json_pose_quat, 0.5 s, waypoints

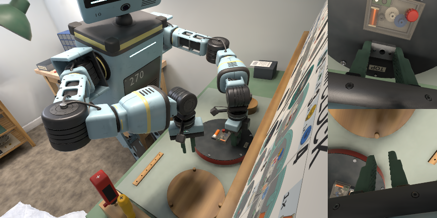R 435 -194 128, 0 -1 -100, -80 -60 1, 21. L 542 -10 54, 1 0 -100, 2 100 0, 35. Base. Camera 722 -583 651, -56 60 -57, 80 58 -18
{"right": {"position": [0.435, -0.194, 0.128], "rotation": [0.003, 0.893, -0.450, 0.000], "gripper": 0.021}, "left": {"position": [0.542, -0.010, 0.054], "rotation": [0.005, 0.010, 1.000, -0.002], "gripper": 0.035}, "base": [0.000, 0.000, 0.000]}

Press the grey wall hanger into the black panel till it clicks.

{"right": {"position": [0.436, -0.194, 0.129], "rotation": [0.003, 0.893, -0.450, 0.001]}, "left": {"position": [0.542, -0.010, 0.055], "rotation": [0.004, 0.011, 1.000, -0.002], "gripper": 0.050}}
